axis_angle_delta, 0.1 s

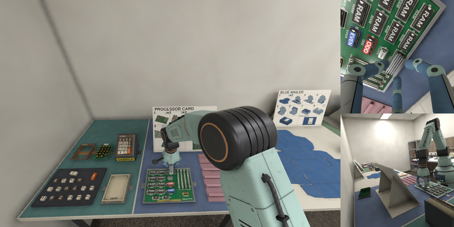R 473 189 49, -1 0 -100, 100 -1 -1, 35, tips 0 -26 146, 22 13 147, -22 13 147. Base. Camera 63 207 690, 83 -3 -56, -4 -100 0

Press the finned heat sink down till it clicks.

position: 0.0 0.0 0.3; thumb: 0.0 0.0 0.0; index: 0.0 0.0 0.0; middle: 0.0 0.0 0.0
base: 0.0 0.0 0.0
